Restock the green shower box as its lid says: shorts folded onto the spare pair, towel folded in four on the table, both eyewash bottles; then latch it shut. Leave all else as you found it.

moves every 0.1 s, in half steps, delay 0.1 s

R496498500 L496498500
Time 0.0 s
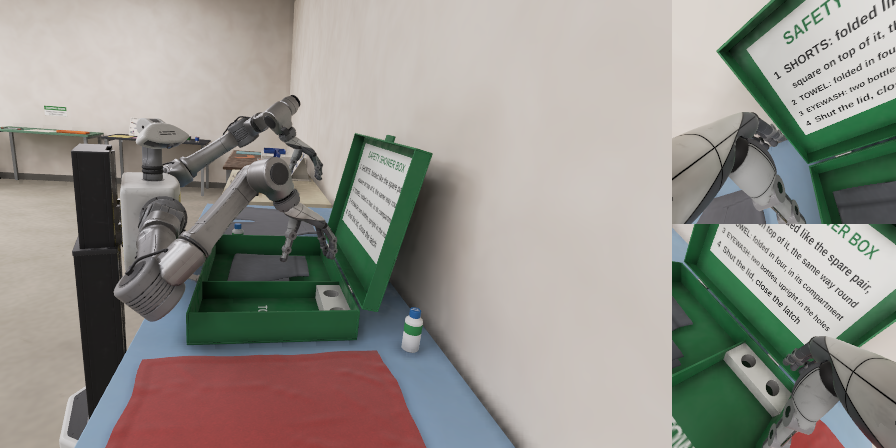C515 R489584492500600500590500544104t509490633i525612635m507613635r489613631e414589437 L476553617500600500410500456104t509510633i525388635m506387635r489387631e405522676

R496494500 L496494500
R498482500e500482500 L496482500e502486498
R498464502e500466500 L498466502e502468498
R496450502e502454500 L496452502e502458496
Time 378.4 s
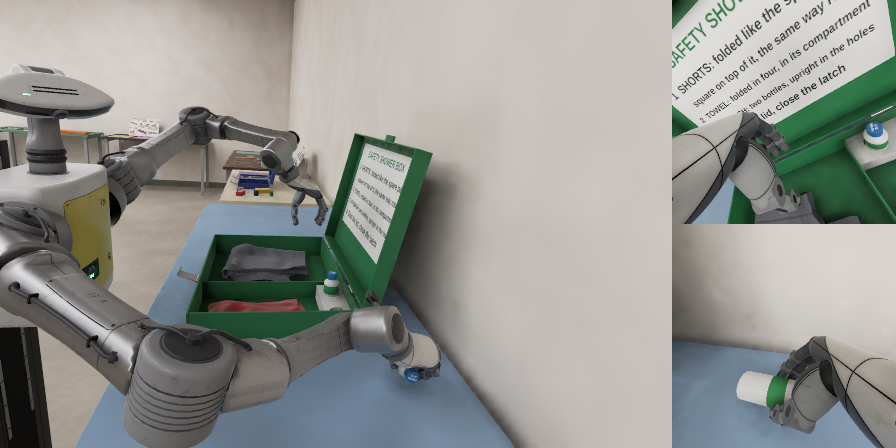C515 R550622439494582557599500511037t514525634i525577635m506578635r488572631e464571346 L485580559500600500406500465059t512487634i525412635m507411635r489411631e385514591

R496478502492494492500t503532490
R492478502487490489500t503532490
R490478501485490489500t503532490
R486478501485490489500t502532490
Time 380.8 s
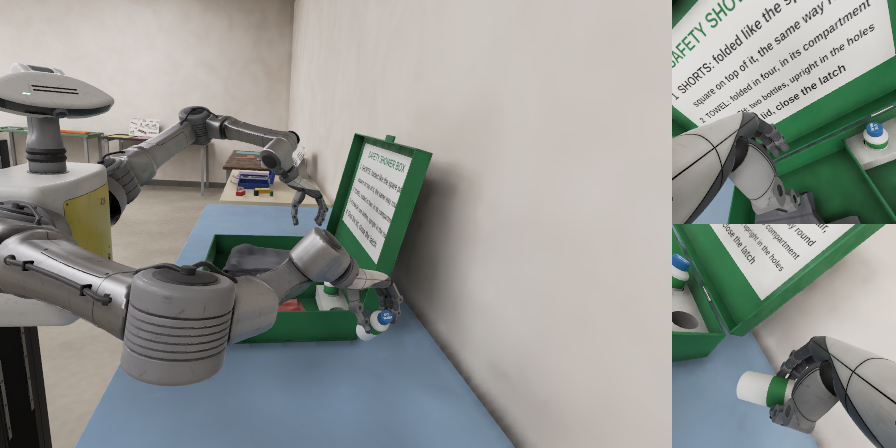C515 R531600444532595499573476564037t514524634i525577635m506578635r488572631e465551344 L485580559500600500406500465059t512487634i525412635m507411635r489411631e385513591

R475486513481488485500t502532490 Le506502498
R475486513481486485500t502532490
R475484515481486485500t502532490
R477490513483486485500t502532490
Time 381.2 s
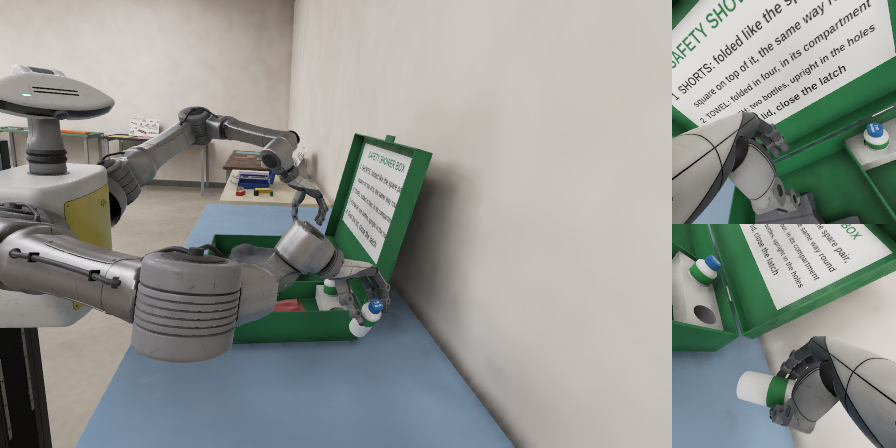C515 R526597447544589490563478574037t514525634i525577635m506578635r488572631e466547347 L485580559501600500406501465059t512487634i525412635m507411635r489411631e385513591

R479490515481486485500t502532490
R479490515481486485500t502532490
R481490515481488485500t502532490
R483492513483488487500t502532490
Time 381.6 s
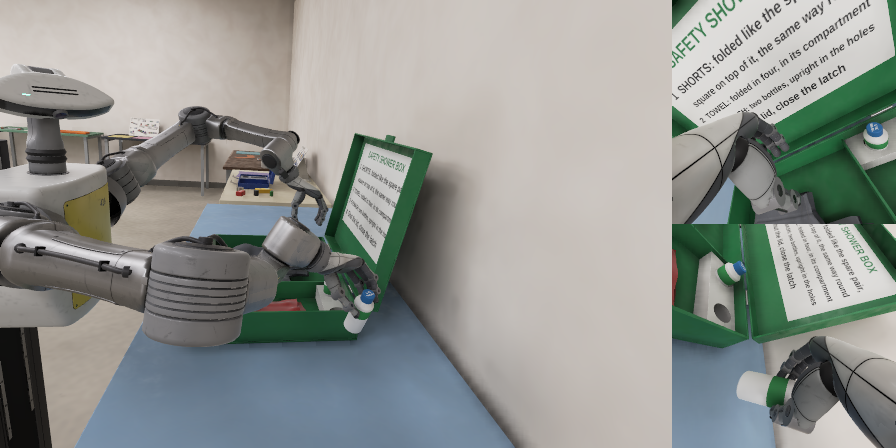C515 R522595450555582483553482583037t514525634i525577635m506578635r488572631e467545350 L485580559500600500406500465059t512487634i525412635m507411635r489411631e385514591

R483490513485488489500t502532490m500488496
R485492513485490489500t502532490
R487494513485492489500t502532490
R487492513487492489500t502532490
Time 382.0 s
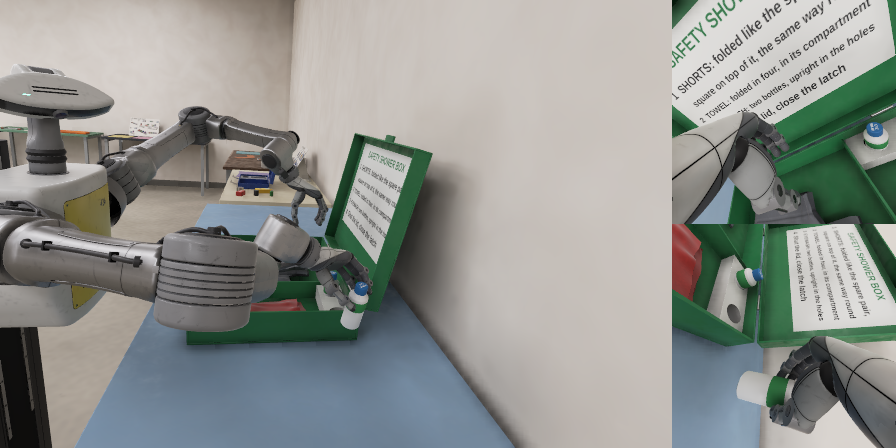C515 R520594453564574478544488589037t514525634i525577635m507578635r488572631e469543354 L485580559500600500406500465059t512487634i525412635m507411635r489411631e385514591

R487492513487490489500t502532490
R487494513487490489500t502532490
R487494515487490489500t502532490
R489494515485490489500t502532490
